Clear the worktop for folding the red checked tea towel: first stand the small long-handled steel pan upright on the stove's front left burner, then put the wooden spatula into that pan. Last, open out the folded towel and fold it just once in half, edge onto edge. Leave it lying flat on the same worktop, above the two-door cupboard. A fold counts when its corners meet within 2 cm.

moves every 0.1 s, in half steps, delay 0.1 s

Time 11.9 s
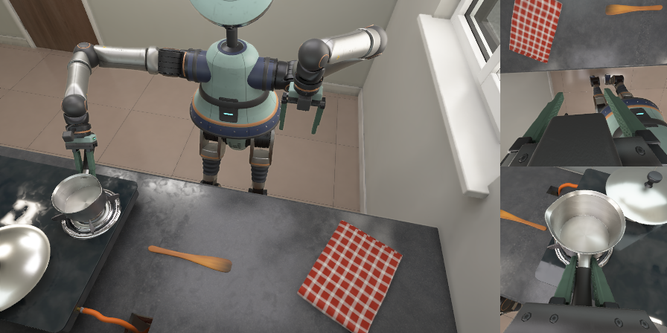C553 R374708389503581442400500495025e357662494 L537657401500600500401500517080e588616448

R500512500
R500510500
R500498500500500500500
hold
hold
hold
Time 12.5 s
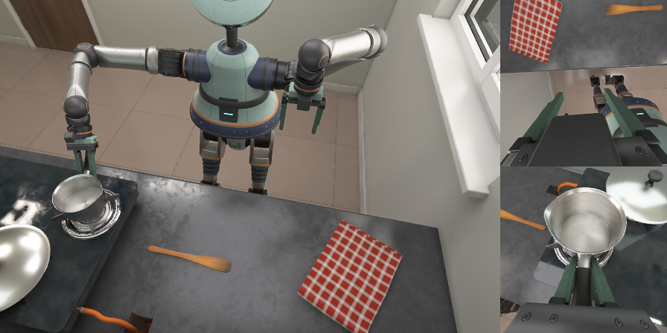C553 R374709389503581442400500495025e357662494 L537657401500600500401500517080e588616448

hold
hold
R500500500502500499527
hold
hold
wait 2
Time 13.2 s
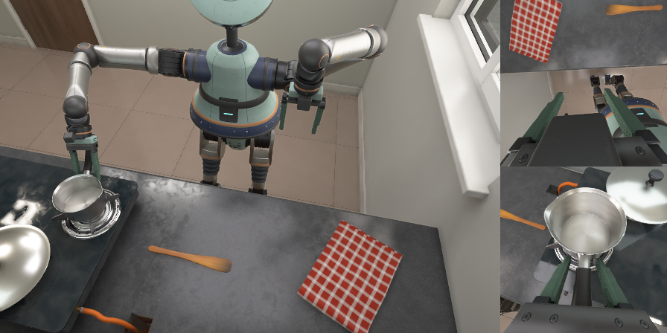C553 R374709389503582442400500495052e357662494 L537657401500600500401500517080e588616448

hold
R501500502
R500492504
R498480510
R499466519
R499454523
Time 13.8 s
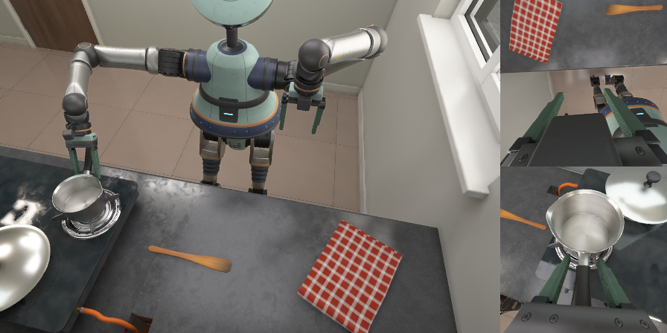C553 R374705391503582442400500495052e357663496 L537657401500600500401500517080e588616448

R500442525
R500434525
R500438521
R499452514
R499472507
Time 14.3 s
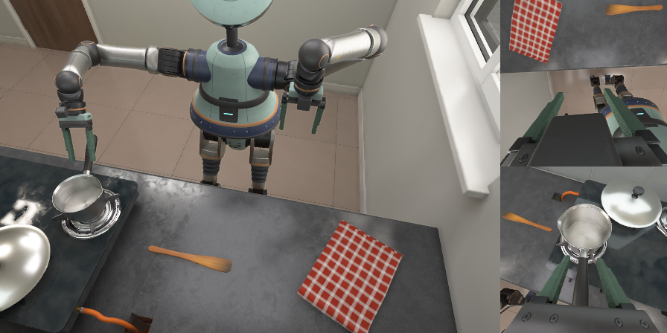C553 R374690397503582442400500495052e357663498 L537657401500600500401500517080e588616448

hold
hold
hold
R523494488500490500500
R549488476500478500500
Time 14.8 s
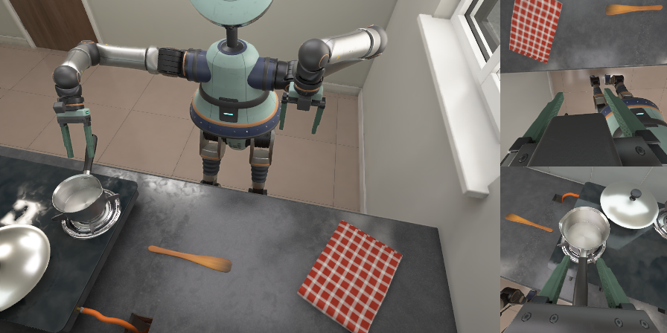C553 R376688397505582443400500492052e357661497 L537657401500600500401500517080e588616448

R572482466500470500500
R588478457499462498500e509456450
R598474454498458501500e516446441
R598474454497460504500
R594480455498460505500
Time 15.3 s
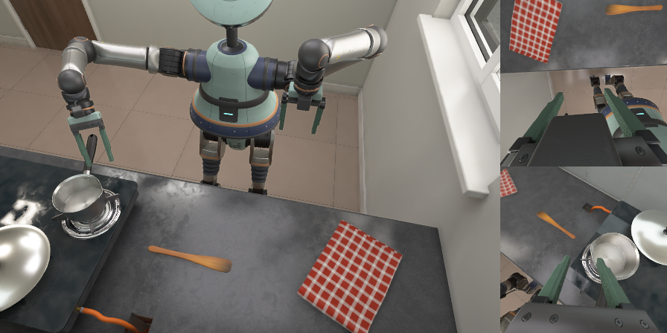C553 R399682386523582447409499459052e361649483 L537657401500600500401500517080e588616448

R591488454498460505500
R582510454498462505500
R567534455498464505500
R551560455500466504500
R544578454500466504497
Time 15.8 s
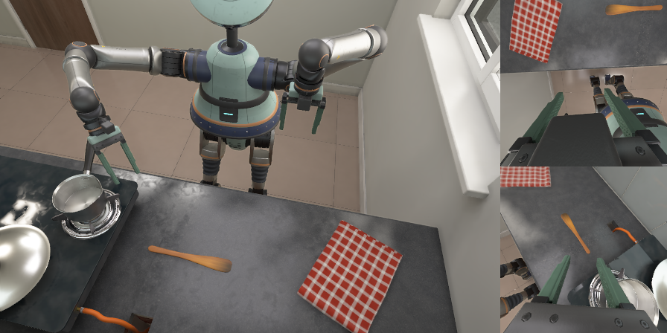C553 R420688373536583458429494430052e369646463 L537657401500600500401500517080e588616448

R539588454497466504500
R539590454497468504500e532532437
R537588455498470505500e539536436
R539590454498470505500e545544435
R537590455499470503500e552548436
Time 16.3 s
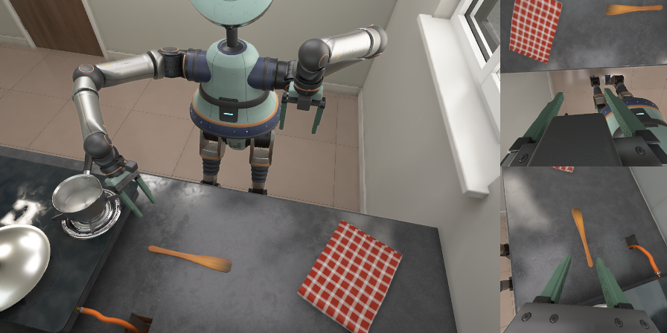C553 R430712360544585469454492412049e378656446 L537657401500600500401500517080e588616448

R537590455499472503500
R536586456498476505500
R534582457498480505500
R529570464497484504500
R522554473499486503500
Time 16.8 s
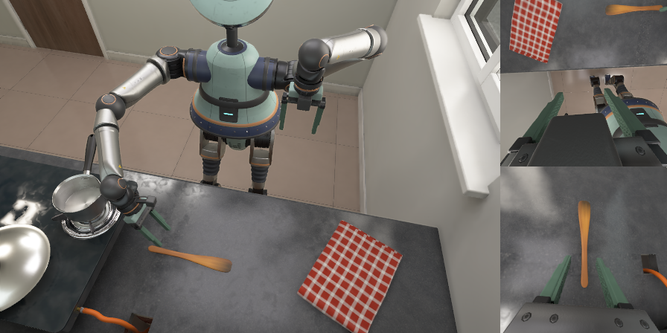C553 R440735349547586479475490404049e397671431 L537657401500600500401500517080e588616448

R509528484
R503508494
hold
hold
hold
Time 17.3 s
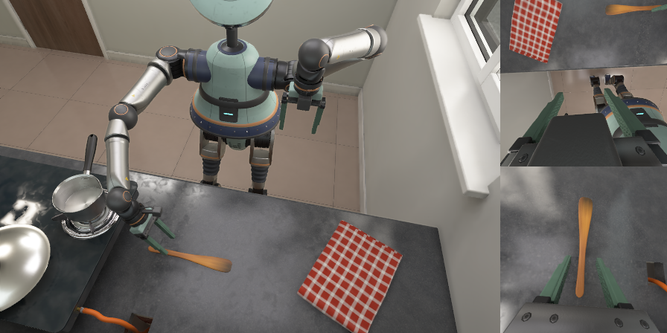C553 R442738347547586481478490403049e402674428 L537657401500600500401500517080e588616448

hold
R499510498498500501493
R499524498498500501487
R500536500
R501536497
R499530498
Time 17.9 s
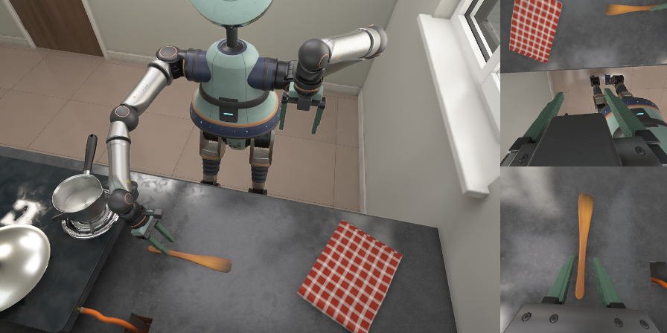C553 R442744347547586480478490403036e404678428 L537657401500600500401500517080e588616448

R500520500
R500510500
hold
hold
hold
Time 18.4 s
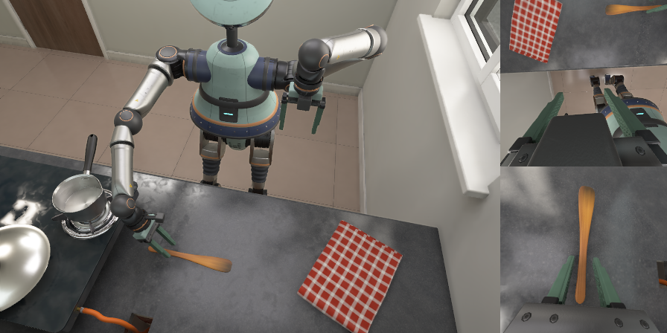C553 R442748347547586480478489403036e405679428 L537657401500600500401500517080e588616448

R500502500
R500506500
R500508500
R500510500
R500510500
R500510500
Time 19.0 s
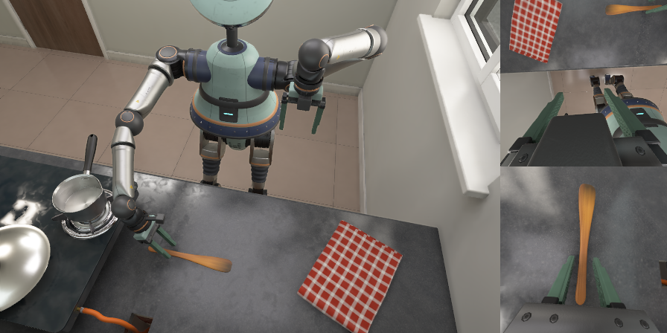C553 R442750347547586480478489403036e406681428 L537657401500600500401500517080e588616448

R500510500
R502510499
R502508499
R500508500
R498510501
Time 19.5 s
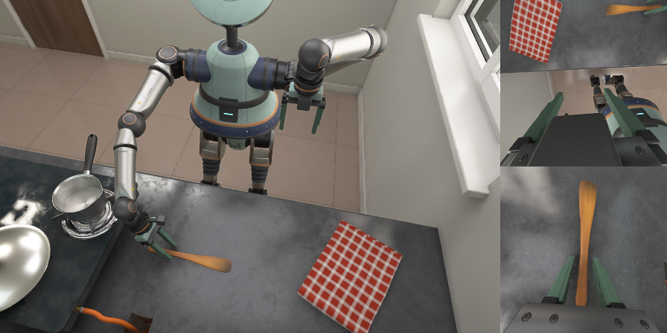C553 R442752346547586480478489403036e407682427 L537657401500600500401500517080e588616448

R500510500
R500508500
R500500500
hold
hold
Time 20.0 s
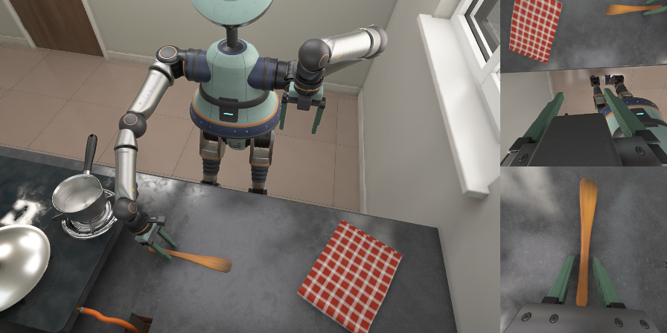C553 R442753347547586480478490403036e407683427 L537657401500600500401500517080e588616448

hold
hold
hold
R500500500500500500464
hold
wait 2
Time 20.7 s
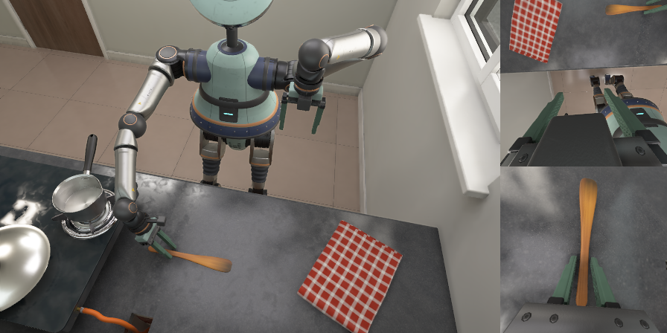C553 R442753347547586480478489403020e407683427 L537657401500600500401500517080e588616448

hold
hold
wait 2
R500474500
R500446500
R499420503
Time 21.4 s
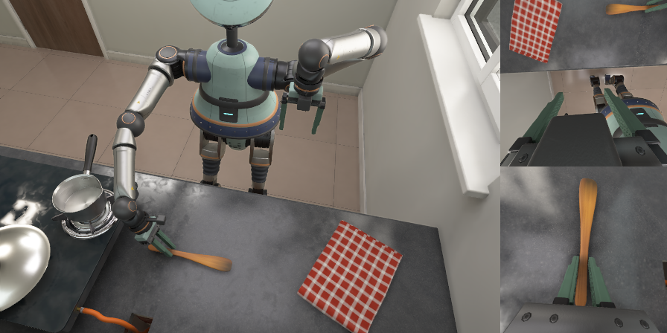C553 R442747346546586480478489403018e405679428 L537657401500600500401500517080e588616448

R500406509501504502500
R497398515501508502500
R496396522502512504500
R494396528502516504500
R495396532503516505500
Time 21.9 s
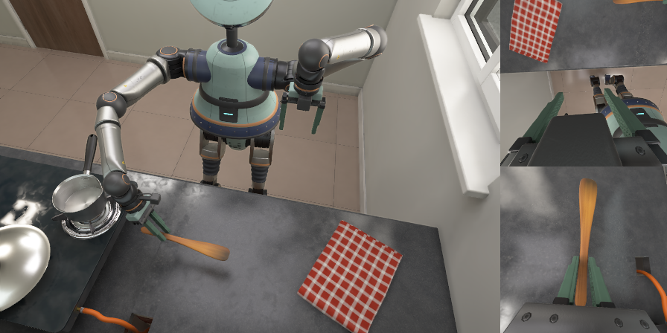C553 R441720351542588476469489405018e393661433 L537657401500600500401500517080e588616448

R491396534503518505500e473426530
R488400536503518505500e478428532
R479406541506520506500
R468416546506524508500
R456420553506526508500
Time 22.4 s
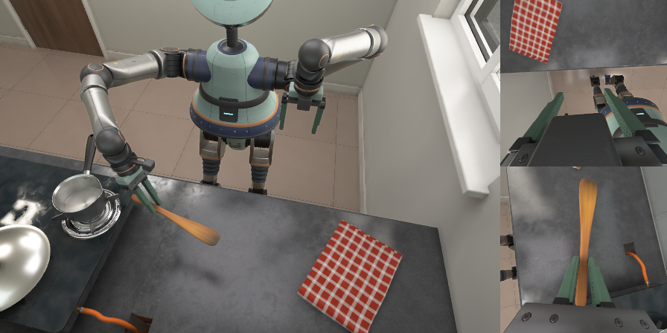C553 R435694362531591472453489413018e386643443 L537657401500600500401500517080e588616448

R446428560506528508500
R440434562506530508500
R437438561508530507500
R432444564509530509500
R427454564509532509500e479476554
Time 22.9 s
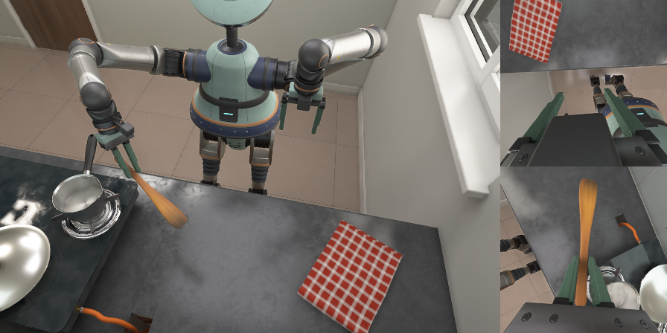C553 R419676379516595472431490428018e377634459 L537657401500600500401500517080e588616448

R420464563511534508500e478482552
R416470563513534507500e479490550
R412474560513534507500
R413478558513534507500
R411484554513534507500
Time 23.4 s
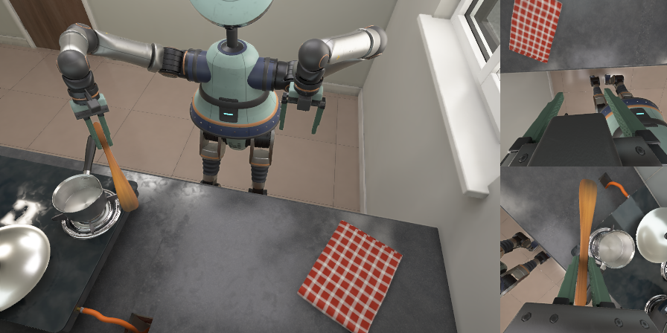C553 R396668396501598479412491453018e371632472 L537657401500600500401500517080e588616448

R410490552513536507500
R413496544514534504500
R420504536514532504500e492504518
R440520519514526504500
R462532502514520504500
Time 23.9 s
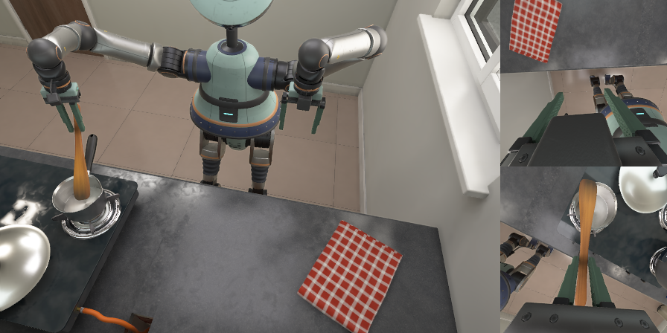C553 R374668407493599492402491481018e368634478 L537657401500600500401500517080e588616448

R487546484514516504500
R505552475513510502500
R508550473510506502500
R507546476507504501500
R504536482
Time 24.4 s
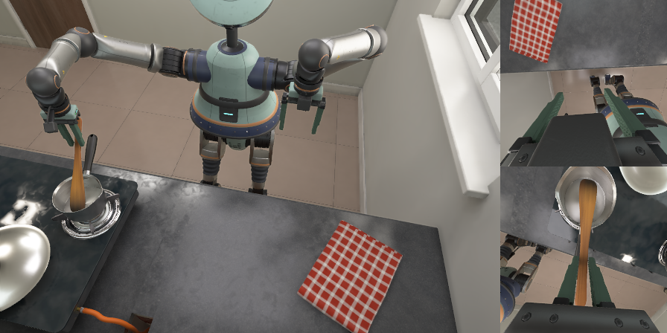C553 R373681401490599504401491489018e371635468 L537657401500600500401500517080e588616448

R501526488502500499500
R500512496
hold
hold
hold
R500508500
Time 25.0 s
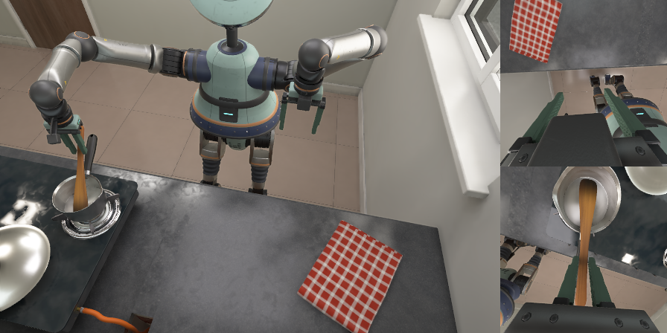C553 R374685400491599505401491489018e371636467 L537657401500600500401500517080e588616448

R500516500
R500516500
R500514500
R500512500
R499510498
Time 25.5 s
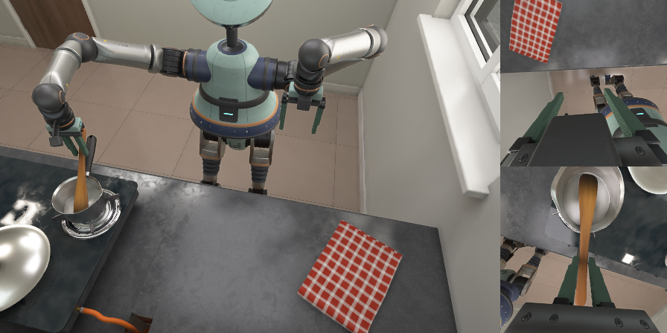C553 R374688400491599505401491489018e370638467 L537657401500600500401500517080e588616448

R499506498
hold
hold
R502502499500500500530
hold
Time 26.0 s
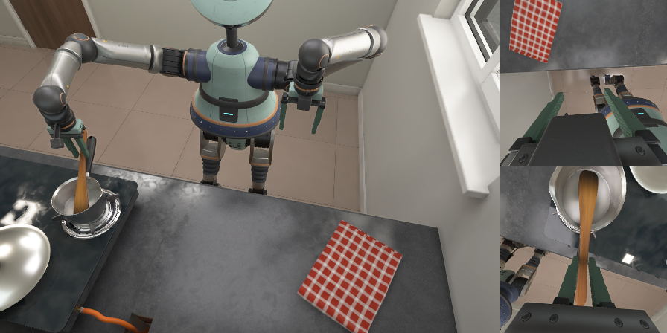C553 R374689400491599505401491489022e370638467 L537657401500600500401500517080e588616448

R500500500
hold
hold
R500500500
R500498500
R500490500
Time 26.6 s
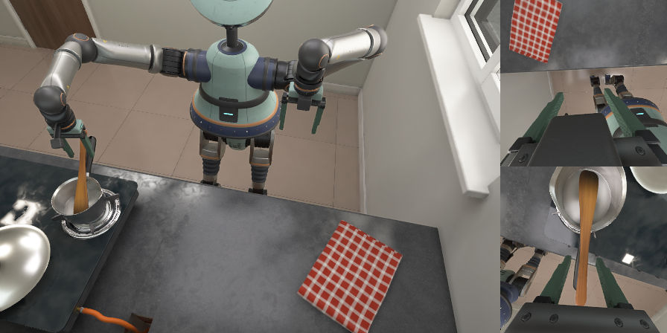C553 R374689400491599505401491489048e370638467 L537657401500600500401500517080e588616448

R502476499
R504462498e512478498
R504450498
R504438498
R504432498
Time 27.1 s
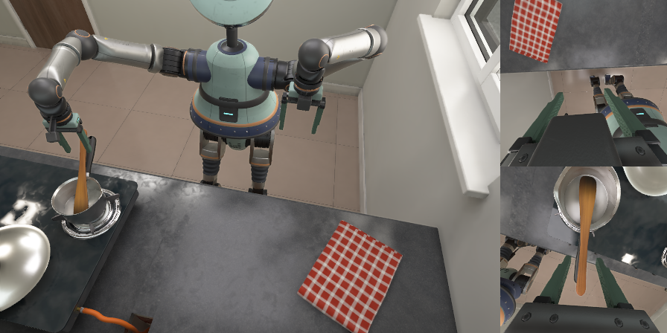C553 R374680399491599505401491489048e373633466 L537657401500600500401500517080e588616448

R504440498
R502458499
R500478500
hold
R500500500
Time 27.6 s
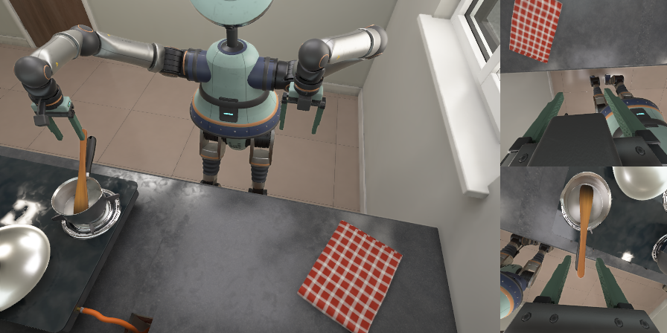C553 R375668399491599505401491489048e377630464 L537657401500600500401500517080e588616448

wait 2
L502500499
L507498496498498501500
L516496492497496504500
L525494487496494505500e512504514
L534492484494494506500e514502522
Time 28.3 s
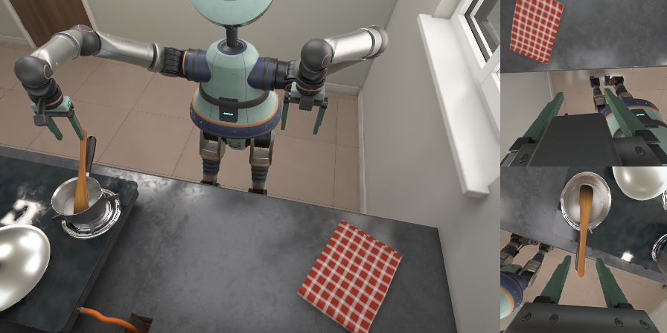C553 R375668399491599505401491489048e377630464 L539656400498600499401498515080e590617449

L544490481492492506500e519504524
L554490478492490506500e525510525
L562492476491490509500e527512529
L569494477490488510500e529516532
L581494477488488511500e532522535
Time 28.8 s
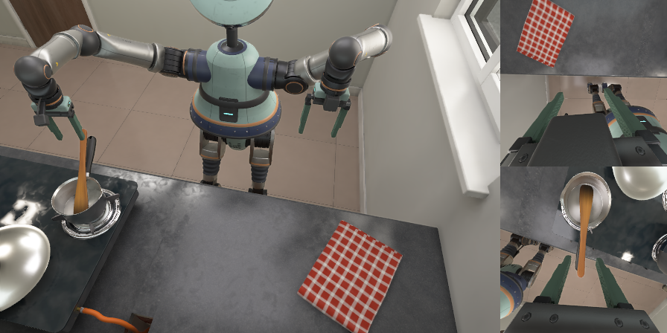C553 R375668399491599505401491489048e377630464 L553654394491599491401491507080e597620457

L589500480488488511500e535526536
L594506481489486513500e535530536
L602514482487486514500e537536535
L603522486487488514500e536540533
L604532487489490513500e534544530
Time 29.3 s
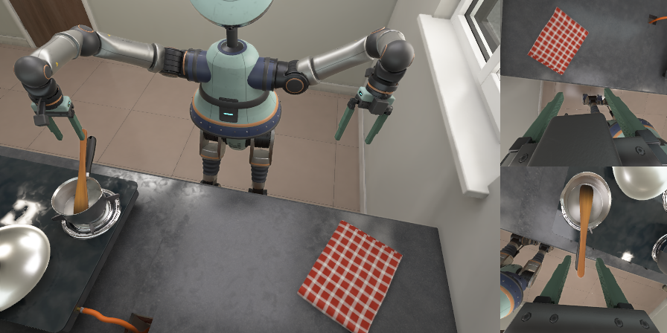C553 R375668399491599505401491489048e377630464 L579655388480595477402478496080e607629466

L602544491490492512500e531550524
L599558490490492512500e531556520
L590570490490494512500e529560516
L583580490491496509500e526564511
L571590489495500507500e520560503
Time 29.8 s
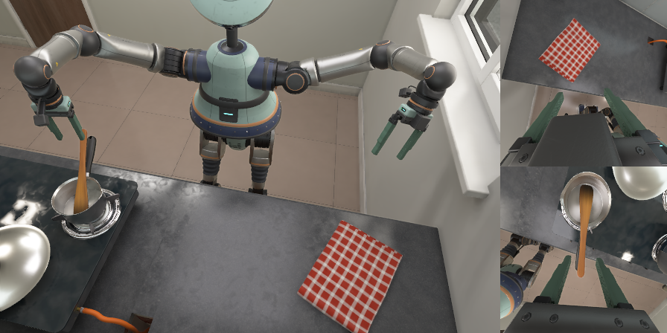C553 R375668399491599505401491489048e377630464 L606670385469589466407465492080e615645471

L557600488497504506500e517560493
L543606484497506506500e513560486
L527606479497508504500e508562482
L516608475500512500500e505560470
L503600471499516498500e501548468
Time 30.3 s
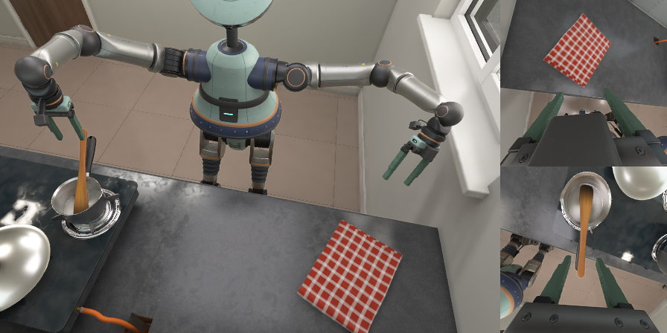C553 R375668399491599505401491489048e377630464 L618697380462585465409459499080e618662466

L495600469500518496500
L488590468500520491500
L482584466499522489500e491536457
L479572466498524488500e488528456
Re502500499 L477560465497526486500e484514454
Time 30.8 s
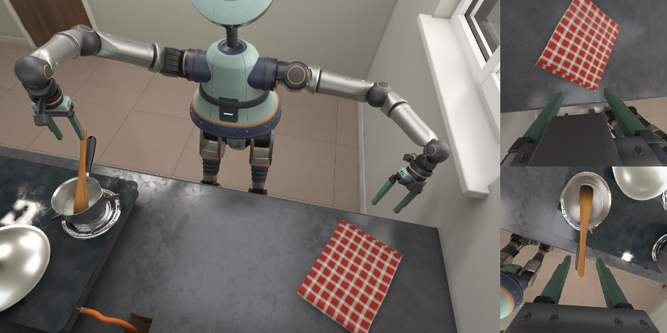C553 R375668399491599505401491489048e376629464 L616722371461587471408465517080e615672455

L478550462499526485500e482508453
L481540465498524483500e483506455
L485534467497524481500e483504459
L488526470497524481500e483498464
L491516471497522481500e484492466
